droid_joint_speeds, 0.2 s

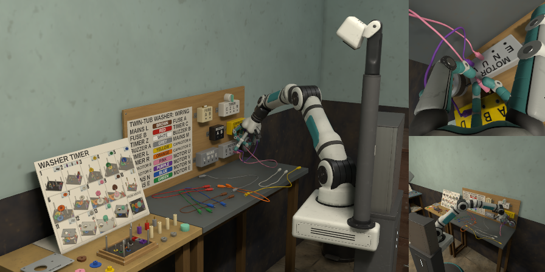R joints 48 41 66 27 49 -52, 640 -513 121, 55 -9 -83, 82 -14 55, 19, tips 0 -17 133, 113 -37 129, 11 14 133, -11 14 133, -111 -36 131. Torso joints 528. Base. Camera -268 1811 721, 42 -88 -22, -90 -43 0

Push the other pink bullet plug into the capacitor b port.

[-0.02, 0.03, -0.08, -0.02, 0.03, 0.05, 0.97, 0.000, 0.000, 0.000, 0.000, 0.000, 0.000, -0.005, 0.000, 0.000, 0.000, 0.000, 0.000, 0.000, 0.000, 0.000, 0.000, 0.000, 0.000, 0.00]
